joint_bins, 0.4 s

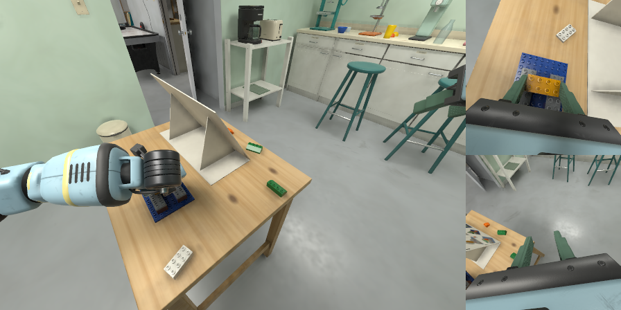R joints 132 64 -66 124 -112 95 61, 533 -324 339, 73 -11 -68, -14 -99 0, 42. L joints 109 43 -89 116 -137 103 114, 545 257 57, 45 42 -79, 69 -72 1, 63. Torso joints 312. Base. Camera 224 7 480, 74 7 -67, 9 -100 0

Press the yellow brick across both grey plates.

128 130 128 130 129 128 129 98 137 129 129 133 136 134 129 123 129 128 128 128
